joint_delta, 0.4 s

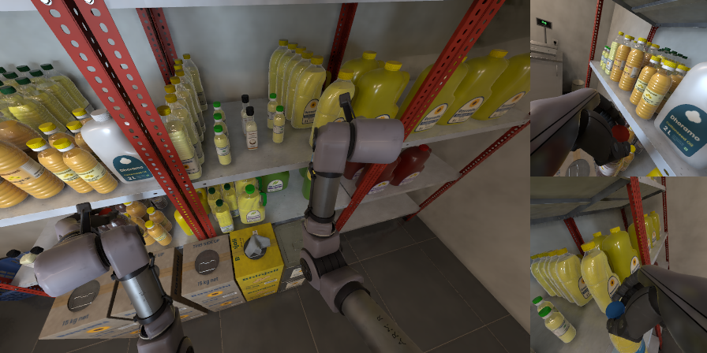R joints 53 -6 110 -30 -103 71, 612 -310 1342, 76 21 -62, 27 -96 0, 28, tips 15 25 124, 22 68 125, 5 68 125, -12 43 55, -28 41 50. L joints 30 -4 118 -32 -91 80, 577 338 1211, 78 -14 -61, -17 -98 0, 26, tips 15 -26 124, 22 -65 125, 5 -67 125, -12 -43 56, -28 -40 50. Torso joints 520. Base. Camera 236 -19 1632, 65 -16 -74, -24 -97 0

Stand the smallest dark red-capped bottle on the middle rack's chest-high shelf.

R598516287527600566486t502515496i500492498m500493498r500500500l500500500 L625512480549413435485t501489497i499505499m500505498r500500500l500500500 B500500500
